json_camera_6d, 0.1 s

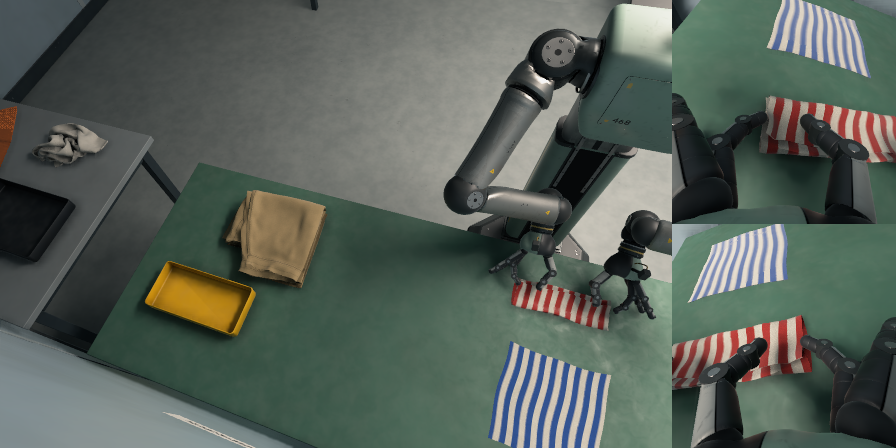R 550 166 1251, -16 98 15, -89 -21 40, 38, tips 0 -29 145, 23 103 129, 0 27 147, -23 98 133. L 746 220 1202, -29 94 18, -95 -30 8, 38, tips 0 28 145, 23 -103 129, 0 -27 147, -23 -103 129. Base. Camera 1280, -10 -47 -88
{"right": {"position": [0.550, 0.166, 1.251], "rotation": [-0.418, 0.067, -0.906, -0.894, -0.208, 0.397], "gripper": 0.038, "thumb": [0.000, -0.029, 0.145], "index": [0.023, 0.103, 0.129], "middle": [0.000, 0.027, 0.147], "ring": [-0.023, 0.098, 0.133]}, "left": {"position": [0.746, 0.220, 1.202], "rotation": [-0.130, 0.153, -0.980, -0.950, -0.303, 0.078], "gripper": 0.038, "thumb": [0.000, 0.028, 0.145], "index": [0.023, -0.103, 0.129], "middle": [0.000, -0.027, 0.147], "ring": [-0.023, -0.103, 0.129]}, "base": [0.000, 0.000, 0.000]}

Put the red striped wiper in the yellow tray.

{"right": {"position": [0.550, 0.166, 1.250], "rotation": [-0.418, 0.076, -0.905, -0.894, -0.211, 0.395], "gripper": 0.039, "thumb": [0.000, -0.029, 0.145], "index": [0.023, 0.103, 0.129], "middle": [0.000, 0.027, 0.147], "ring": [-0.023, 0.103, 0.128]}, "left": {"position": [0.745, 0.220, 1.201], "rotation": [-0.130, 0.163, -0.978, -0.950, -0.303, 0.076], "gripper": 0.038, "thumb": [0.000, 0.029, 0.145], "index": [0.023, -0.102, 0.130], "middle": [0.000, -0.027, 0.147], "ring": [-0.023, -0.102, 0.129]}, "base": [0.000, 0.000, 0.000]}
